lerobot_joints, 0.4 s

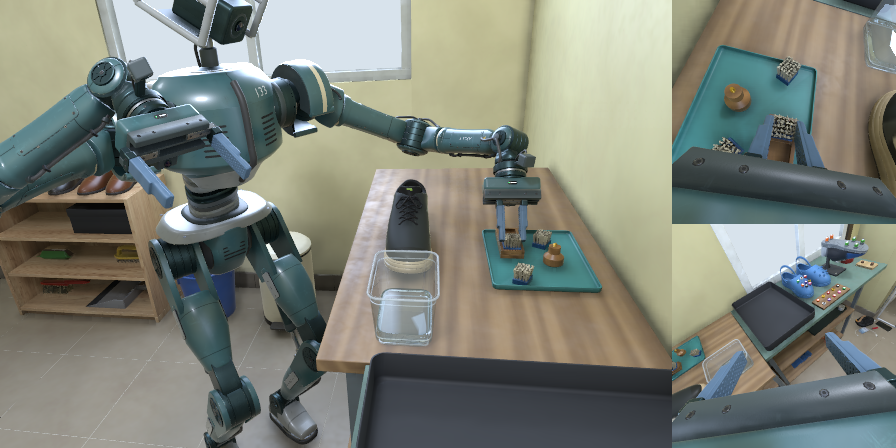R joints 74 66 -43 130 -118 81 47, 484 -245 314, 83 15 -54, 18 -98 0, 110. L joints 39 55 -28 81 -93 70 -44, 565 350 47, 42 -49 -77, -76 -65 0, 29. Torso joints 323. Base. Camera 1064 -482 517, -72 55 -42, 63 77 -7
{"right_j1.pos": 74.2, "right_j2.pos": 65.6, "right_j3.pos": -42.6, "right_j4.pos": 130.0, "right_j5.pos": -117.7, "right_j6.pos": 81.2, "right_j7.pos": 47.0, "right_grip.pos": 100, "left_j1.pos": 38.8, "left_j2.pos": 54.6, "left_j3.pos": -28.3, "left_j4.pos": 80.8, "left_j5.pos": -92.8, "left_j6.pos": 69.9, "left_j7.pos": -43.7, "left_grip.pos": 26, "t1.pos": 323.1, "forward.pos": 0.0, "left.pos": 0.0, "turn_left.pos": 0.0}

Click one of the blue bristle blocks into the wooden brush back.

{"right_j1.pos": 74.1, "right_j2.pos": 65.6, "right_j3.pos": -42.6, "right_j4.pos": 130.0, "right_j5.pos": -117.8, "right_j6.pos": 81.2, "right_j7.pos": 47.0, "right_grip.pos": 100, "left_j1.pos": 39.0, "left_j2.pos": 54.4, "left_j3.pos": -28.4, "left_j4.pos": 80.2, "left_j5.pos": -92.6, "left_j6.pos": 70.2, "left_j7.pos": -43.9, "left_grip.pos": 44, "t1.pos": 323.2, "forward.pos": 0.1, "left.pos": 0.1, "turn_left.pos": 0.0}
